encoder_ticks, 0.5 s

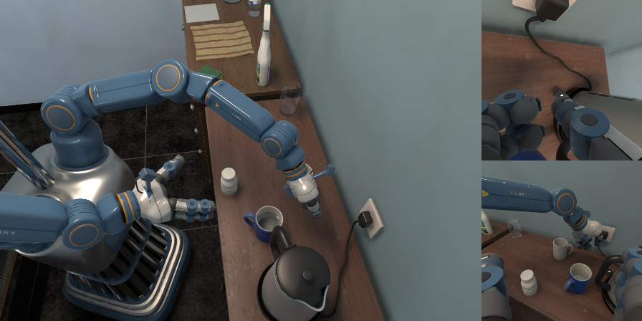R joints -12 6 -2 134 -56 -33 111, 470 -14 313, 68 69 -23, 71 -70 0, 115, tips 0 -72 116, 15 70 117, -15 70 117. L joints 11 64 38 52 137 -38 -47, 759 77 155, 58 -38 -72, 24 -76 60, 7, tips 0 1 115, 15 -28 95, -15 -28 96. Torso joints 119. Camera 660 -314 899, -14 55 -82, 97 25 0
1912,2120,2025,3575,1416,1672,3308,115,0,-72,116,15,70,117,-15,70,117,2178,2774,2480,2639,3607,1616,1517,7,0,1,115,15,-28,95,-15,-28,96,119

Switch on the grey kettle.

1912,2121,2025,3575,1417,1673,3307,115,0,-72,116,15,70,117,-15,70,117,2280,2658,2559,2691,3648,1528,1455,6,0,1,114,15,-27,95,-16,-27,96,119
